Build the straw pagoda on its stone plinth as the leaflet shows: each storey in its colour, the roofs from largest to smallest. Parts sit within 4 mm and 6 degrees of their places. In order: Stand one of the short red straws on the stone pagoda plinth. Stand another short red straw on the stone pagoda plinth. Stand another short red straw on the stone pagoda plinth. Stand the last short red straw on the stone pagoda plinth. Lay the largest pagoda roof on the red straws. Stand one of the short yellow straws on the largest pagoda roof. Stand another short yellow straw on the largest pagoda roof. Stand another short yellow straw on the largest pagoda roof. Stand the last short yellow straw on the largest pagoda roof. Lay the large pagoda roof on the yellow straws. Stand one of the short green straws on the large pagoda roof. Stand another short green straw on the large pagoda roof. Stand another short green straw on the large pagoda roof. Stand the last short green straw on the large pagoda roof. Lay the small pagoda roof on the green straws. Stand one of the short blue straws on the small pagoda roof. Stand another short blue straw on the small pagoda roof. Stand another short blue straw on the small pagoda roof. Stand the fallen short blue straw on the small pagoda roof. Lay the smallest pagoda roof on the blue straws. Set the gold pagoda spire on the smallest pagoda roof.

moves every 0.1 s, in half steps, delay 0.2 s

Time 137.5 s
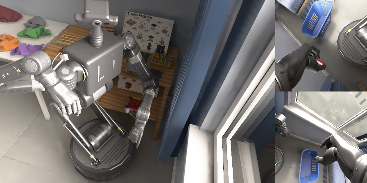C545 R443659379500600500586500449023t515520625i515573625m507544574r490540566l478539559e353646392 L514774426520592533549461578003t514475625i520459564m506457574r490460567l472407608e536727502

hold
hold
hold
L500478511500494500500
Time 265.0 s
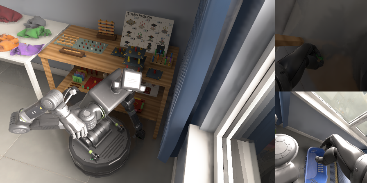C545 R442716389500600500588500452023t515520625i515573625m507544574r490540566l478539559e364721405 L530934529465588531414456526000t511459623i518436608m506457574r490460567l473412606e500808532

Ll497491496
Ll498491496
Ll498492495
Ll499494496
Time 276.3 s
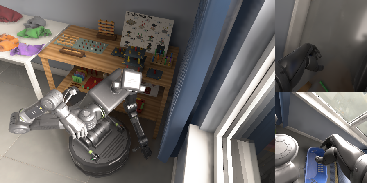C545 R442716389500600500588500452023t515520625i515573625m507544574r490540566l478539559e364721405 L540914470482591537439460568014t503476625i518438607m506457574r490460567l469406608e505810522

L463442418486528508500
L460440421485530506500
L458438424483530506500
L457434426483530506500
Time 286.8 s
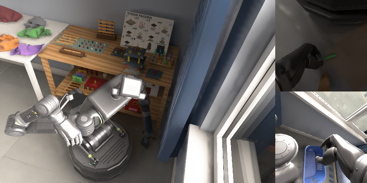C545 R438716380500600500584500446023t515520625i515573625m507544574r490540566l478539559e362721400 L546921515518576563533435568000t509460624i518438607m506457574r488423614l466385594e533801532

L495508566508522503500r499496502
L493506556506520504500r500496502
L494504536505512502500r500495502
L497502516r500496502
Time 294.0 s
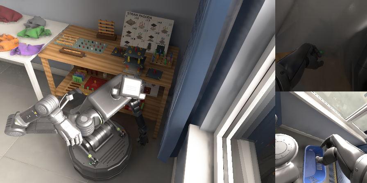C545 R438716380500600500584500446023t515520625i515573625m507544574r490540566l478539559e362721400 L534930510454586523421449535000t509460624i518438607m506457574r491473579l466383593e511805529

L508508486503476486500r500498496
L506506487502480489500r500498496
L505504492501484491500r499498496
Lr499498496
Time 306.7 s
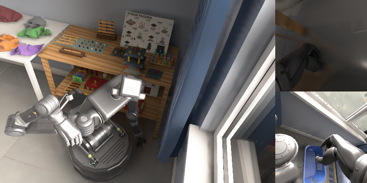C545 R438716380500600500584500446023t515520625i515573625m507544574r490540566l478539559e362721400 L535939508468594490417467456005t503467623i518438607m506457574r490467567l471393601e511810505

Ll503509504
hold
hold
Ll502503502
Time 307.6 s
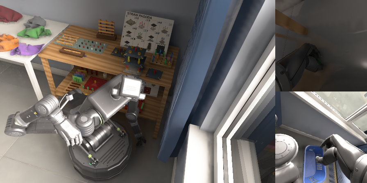C545 R438716380500600500584500446023t515520625i515573625m507544574r490540566l478539559e362721400 L535939508468594490417467456008t505471624i518438607m506457574r490467567l473400604e510810505

Ll499501501
Ll499500500
Ll500499500
Ll501499499
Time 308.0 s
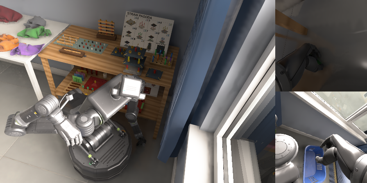C545 R438716380500600500584500446023t515520625i515573625m507544574r490540566l478539559e362721401 L535939508468594490417467456008t505470624i518438607m506457574r490467567l472399604e510810505

Ll501502501
Ll499502501
hold
Ll500502501
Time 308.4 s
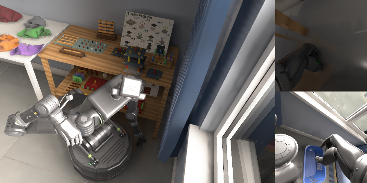C545 R438716380500600500584500446023t515520625i515573625m507544574r490540566l478539559e362721401 L535939508468594490417467456007t504469623i518438607m506457574r490467567l471397603e510810505

hold
hold
hold
hold
hold
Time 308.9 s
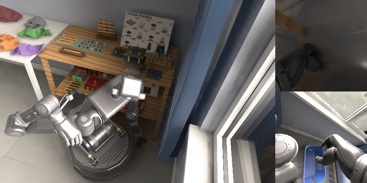C545 R438716380500600500584500446023t515520625i515573625m507544574r490540566l478539559e362721401 L535939508468594490417467456007t504469623i518438607m506457574r490467567l470398604e510810505

hold
L500498500
L500496500
L498494501
L498492501
L499490498
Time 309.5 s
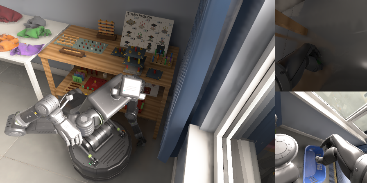C545 R438716380500600500584500446023t515520625i515573625m507544574r490540566l478539559e362721401 L535938508468594490417467456007t504469623i518438607m506457574r490467567l470398604e509810505

L500488500
L501484502
L500482500
L500482500
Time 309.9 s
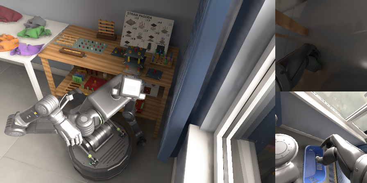C545 R438716380500600500584500446023t515520625i515573625m507544574r490540566l478539559e362721400 L535936508468594490417467456007t504469623i518438607m506457574r490467567l470398604e504810507

L499484498
hold
hold
hold
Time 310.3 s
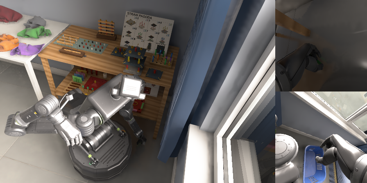C545 R438716380500600500584500446023t515520625i515573625m507544574r490540566l478539559e362721400 L535933508468594490417467456007t504469623i518438607m506457574r490467567l470398604e498809510

L505492490497510499500
L509484478494520496500e488494524
L510480470493526494500
L509480467493528494500
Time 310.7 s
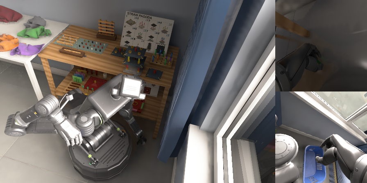C545 R438716380500600500584500446023t515520625i515573625m507544574r490540566l478539559e362721400 L536932507468594490414467460007t504469623i518438607m506457574r490467567l470398604e497808511

L509480460492530495500
L507478457492532497500
L507476450492532497500
L504474447493532498500
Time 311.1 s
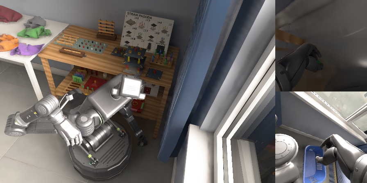C545 R438716380500600500584500446023t515520625i515573625m507544574r490540566l478539559e362721400 L538928499470595492407469481007t504469623i518438607m506457574r490467567l470398604e494807516

L502472444491534499500
L502472442492534501500
L496472438493534503500
L494470432493534505500
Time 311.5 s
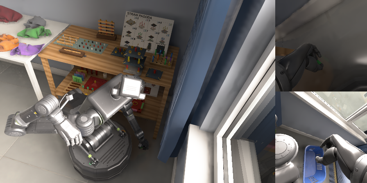C545 R438716380500600500584500446023t515520625i515573625m507544574r490540566l478539559e362721400 L539922488470595494405470505007t504469623i518438607m506457574r490467567l470398604e495806522

L490466429491534505500
L488464428492534507500
L484462425492534507500
L482460423493534509500
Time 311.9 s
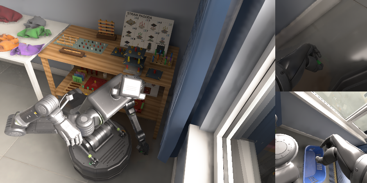C545 R438716380500600500584500446023t515520625i515573625m507544574r490540566l478539559e362721400 L537916474466594497410468530007t504469623i518438607m506457574r490467567l470398604e500805526

L479458420493534509500e552502502
L475454422493534509500e552504495
L472450421492534512500
L468448422492532512500
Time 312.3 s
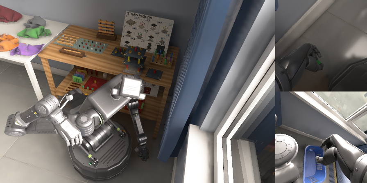C545 R438716380500600500584500446023t515520625i515573625m507544574r490540566l478539559e362721400 L532907458461592502422466552007t504469623i518438607m506457574r490467567l470398604e509806527

L467444423492534512500
L462438422489534511500
L464434428491534510500
L460430428491534510500
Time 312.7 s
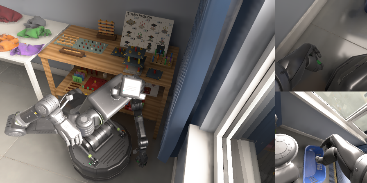C545 R438716380500600500584500446023t515520625i515573625m507544574r490540566l478539559e362721400 L525896442455589508440464571007t504469623i518438607m506457574r490467567l470398604e517807524

L457426433490534508500
L454424436490534508500
L456420440491536505500
L456416446493536503500
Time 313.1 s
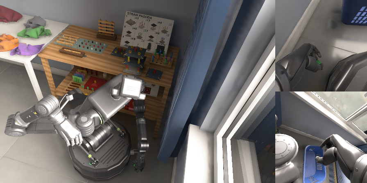C545 R438716379500600500584500446023t515520625i515573625m507544574r490540566l478539559e362721400 L517882427453587513462466586007t504469623i518438607m506457574r490467567l470398604e524808518

L453410449493538503500
L451408454494538502500
L453408460496538500500
L454406464495538498500
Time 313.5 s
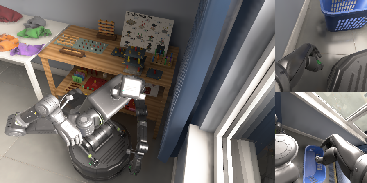C545 R438716379500600500584500446023t515520625i515573625m507544574r490540566l478539559e362721400 L507864416455587521487470595007t504469623i518438607m506457574r490467567l470398604e528808509

L456406469497538497500
L456406474499536496500
L457406478498536494500
L459406481498536494500e517482421
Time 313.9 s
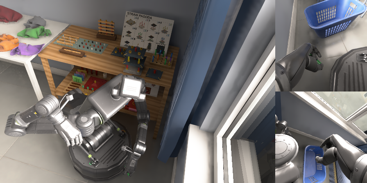C545 R438716379500600500584500446023t515520625i515573625m507544574r490540566l478539559e362720401 L498845409464589530512473595007t504469623i518438607m506457574r490467567l470398604e532808496

L463410486500536494500
L464414490502534493500e519468416
L466420494502532493500e532458415
L471430496502528493500e541450421
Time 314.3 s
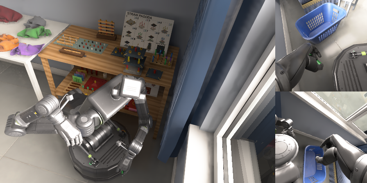C545 R438716379500600500584500446023t515520625i515573625m507544574r490540566l478539559e362720401 L490826406477590537535472589007t504469623i518438607m506457574r490467567l470398604e535804480

L484456497502518495500e528464449
Le509486479
L499498503
hold
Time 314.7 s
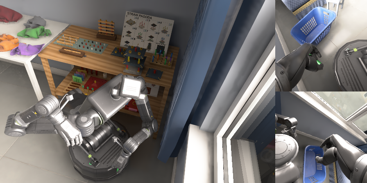C545 R438716379500600500584500446023t515520625i515573625m507544574r490540566l478539559e362720401 L486815405488590541548469582007t504469623i518438607m506457574r490467567l470398604e542796465

L501496502
R497492503 L500490500
R498482505e495488493 L500482500e497478503
R498472505499500498500e490474491 L500470500497500499500e495460508
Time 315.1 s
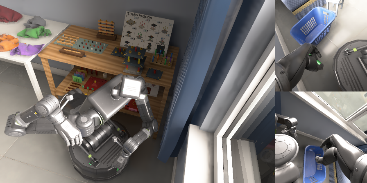C545 R438716379500600500584500446023t515520625i515573625m507544574r490540566l478539559e362720401 L486815405488590541548469582007t504469623i518438607m506457574r490467567l470398604e542796465

R496462506e485460493 L500462500e495444515
R498456505e485450493 L501458502e492438514
R500448504497500499500e484440491 L501448502e492434512
R499444503e485436493 L501444502e491432510
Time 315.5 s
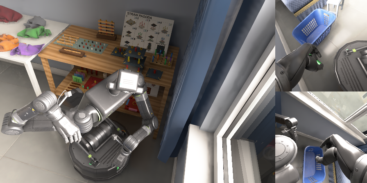C545 R437709380501600499584499446023t515520625i515573625m507544574r490540566l478539559e360715400 L486808405489591540548470582007t504469623i518438607m506457574r490467567l470398604e541789466

R499448503e485438495 L501448502e491434510
R501452502e485442495 L501454502e492436512
R501456502e486444497 L501456502e490438512
R501456502e486444497 L501456502499500498500e489438511
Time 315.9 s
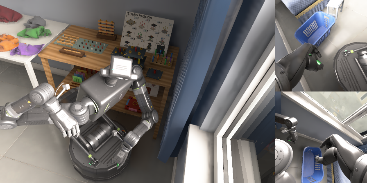C545 R437698380501600499584498446023t515520625i515573625m507544574r490540566l478539559e357702398 L486797405489591540548470582007t504469623i518438607m506457574r490467567l470398604e539775468

R501456502e486444497 L500456500e489440511
R501456502e487444499 L500456500e489440511
R501454502e489444498 L501456502e491440510
R501456502e489446498 L501458502e491442510
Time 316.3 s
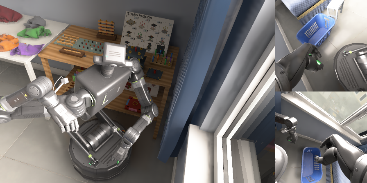C545 R437689380501600499584498446023t515520625i515573625m507544574r490540566l478539559e354690397 L486788404489591540548469582007t504469623i518438607m506457574r490467567l470398604e537762471

R503456503e490444495 L500456500e490444508
R503456501500500500500e490446497 L500456500e488444509
R503454501e490444497 L501456502e488444509
R503458501e490446497 L501458502e488446509
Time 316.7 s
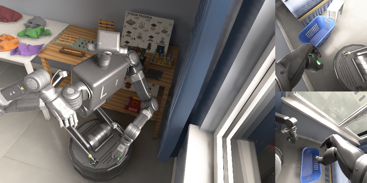C545 R437680380501600499584498446023t515520625i515573625m507544574r490540566l478539559e352678397 L486779404489591540548469582007t504469623i518438607m506457574r490467567l470398604e536750473

R503458501e492446497 L501458502e490446508
R503456501e492446497 L501456502501500502500e489446506
R504454500500500500500e493444498 L501456502e489446506
R504456500e493446498 L500458500e489448504
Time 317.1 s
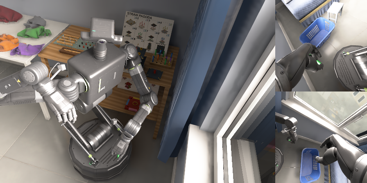C545 R437672380501600499584498446023t515520625i515573625m507544574r490540566l478539559e350666396 L486771405489591540548470582007t504469623i518438607m506457574r490467567l470398604e533738474

R504456500e495448498 L500458500e489450504
R503458501e495450498 L500460500e489452504
R504460500e493452498 L501460502e489454506
R504458500501500502500e495448498 L503458501e489452504
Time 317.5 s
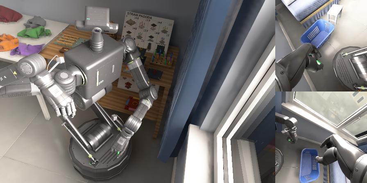C545 R438663380501600499584499446023t515520625i515573625m507544574r490540566l478539559e349654395 L485762405489591540548469582007t504469623i518438607m506457574r490467567l470398604e531727476

R504458500e496448500 L503460501501500502500e489452504
R504462499e494452502 L503462501e489454504
R504466499e491454505 L503468501e487456505
R504476500e492464507 L500478500e489466504
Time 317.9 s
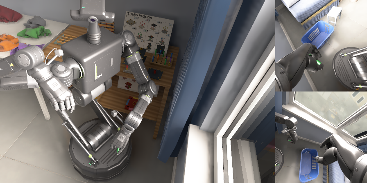C545 R438655380500600499584500446023t515520625i515573625m507544574r490540566l478539559e348643394 L485754405488591541548469582007t504469623i518438607m506457574r490467567l470398604e529717477

R504486500e494476507 L500488500e490482502
hold
R504496500
hold
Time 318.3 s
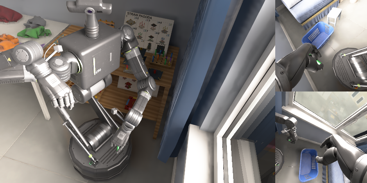C545 R438651380500600500584500446023t515520625i515573625m507544574r490540566l478539559e347635395 L485750405488591541548469582007t504469623i518438607m506457574r490467567l470398604e527710478

L503496501
hold
B499500502
B495500512
B488499528
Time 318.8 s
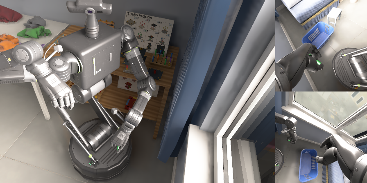C545 R438651380500600499584500446023t515520625i515573625m507544574r490540566l478539559e347635395 L485750405488591541548470582007t504469623i518438607m506457574r490467567l470398604e527710478

B481498545
B477497557
B473496566
B471496571
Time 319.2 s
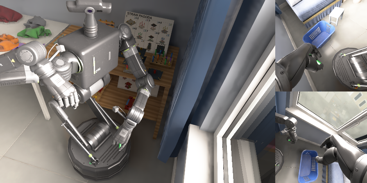C545 R442651381500600500588500453023t515520625i515573625m507544574r490540566l478539559e350635390 L487750410485590540542469585007t504469623i518438607m506457574r490467567l470398604e523710486

B471496570
B474496565
B477497557
B482498544
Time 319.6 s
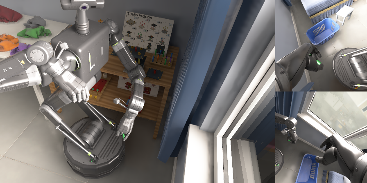C545 R450651388500600499596499471023t515520625i515573625m507544574r490540566l478539559e359635378 L489750425478591536524470592007t504469623i518438607m506457574r490467567l470398604e509710506

B489499528
B495499512
hold
hold
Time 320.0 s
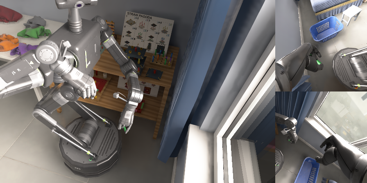C545 R455651393501600499599499484023t515520625i515573625m507544574r490540566l478539559e366635370 L489750435473591532511470595007t504469623i518438607m506457574r490467567l470398604e498710518

hold
hold
L528484511503510490500e532470499
L555468520508520482500e552446495
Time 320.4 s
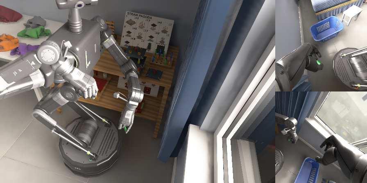C545 R456651392500600500599500485023t515520625i515573625m507544574r490540566l478539559e366635370 L489750435473591532511470595007t504469623i518438607m506457574r490467567l470398604e497710518

L574456526510524477500e554440495
L573454528510526477500
L572452533510528477500
L572450537510528477500
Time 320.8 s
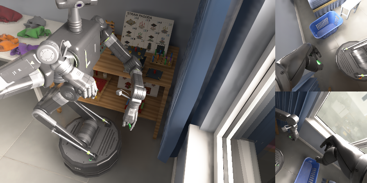C545 R456651393500600499599499485023t515520625i515573625m507544574r490540566l478539559e366635370 L498745438486591539518464591007t504469623i518438607m506457574r490467567l470398604e505702518

L573446541510528477500
L571444546509530478500
L570440550509530478500
L567440554509528479500e538438533
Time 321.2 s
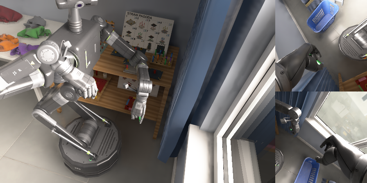C545 R456651393500600499599500485023t515520625i515573625m507544574r490540566l478539559e366635370 L514734446510588546528453584007t504469623i518438607m506457574r490467567l470398604e513692519

L562438558508528482500e539428541
L559436561506528483500e533436547
L553436566505528485500e528438551
L548434570506526487500e525434561
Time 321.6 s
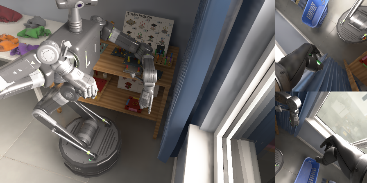C545 R456651393500600500599500485023t515520625i515573625m507544574r490540566l478539559e366635370 L529722457533582546537444574007t504469623i518438607m506457574r490467567l470398604e521680527

L542434572505526490500e517442566
L536436574503524492500e509456569
L530434579500522494500
L523434583500522496500
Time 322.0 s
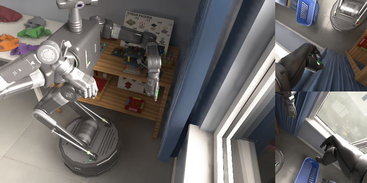C545 R456651393500600500599500485023t515520625i515573625m507544574r490540566l478539559e366635370 L539708470550577541545437563007t504469623i518438607m506457574r490467567l470398604e526667540

L515436586499522498500
L509440586498520501500
L502440589496518501500
L495442589495518504500
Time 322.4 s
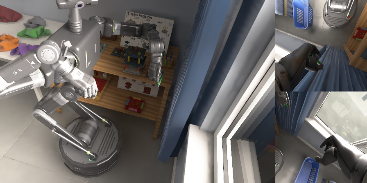C545 R456651393500600500599500485023t515520625i515573625m507544574r490540566l478539559e366636370 L544695487559575531553436555007t504469623i518438607m506457574r490467567l470398604e525660556

L488446592494518507500
L482448594492516507500
L476454595493514509500
L471458592493514509500
